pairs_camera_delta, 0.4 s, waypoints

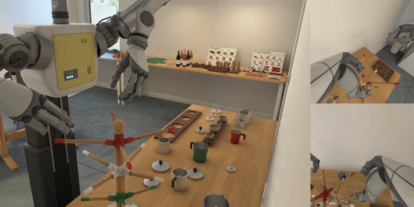R -227 42 559, 33 55 77, 83 22 -51, 58, tips 13 14 134, 26 88 136, 7 88 135, -11 43 71. L -114 -42 762, -57 79 23, -55 -57 61, 57, tips 13 -14 134, 25 -87 135, 7 -87 135, -11 -44 72. Base. Camera 727, 2 -94 -34

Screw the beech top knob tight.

R: position x=+0 y=-1 z=+1 rotation rx=+0.0 ry=+0.0 rz=+0.0 grip=+1 thumb thumb_x=+0 thumb_y=+0 thumb_z=+0 index index_x=+0 index_y=+0 index_z=+0 middle middle_x=+0 middle_y=+0 middle_z=+0 ring ring_x=+0 ring_y=+0 ring_z=-1 | L: position x=-3 y=+46 z=+2 rotation rx=+7.4 ry=-5.7 rz=-28.3 grip=+1 thumb thumb_x=+0 thumb_y=+0 thumb_z=+0 index index_x=+0 index_y=+0 index_z=+0 | base forward=+0 left=+0 turn_left=+0.0
